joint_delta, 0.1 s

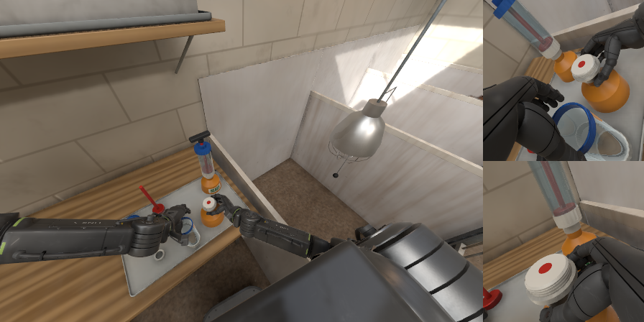R joints 1 27 -42 99 -32 -21 131, 479 -48 944, 39 81 -43, 90 -44 0, 52, tips 13 7 105, 17 71 105, 4 71 106, -10 72 102, -24 74 91. L joints 93 32 -131 125 22 -54 99, 413 58 1008, 0 0 -100, -89 45 0, 81, tips 13 8 104, 18 -86 105, 4 -87 105, -11 -87 102, -23 -84 88. Torso joints 900. Base. Camera 126 -33 1570, 62 -28 -73, -41 -91 0

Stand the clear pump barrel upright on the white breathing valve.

R500500500500500500500490t500505500i500494500m500495500r500495500l500493500 L499499500499499500501490t500494501i500507501m500505500r500506500l500505502 B500500500
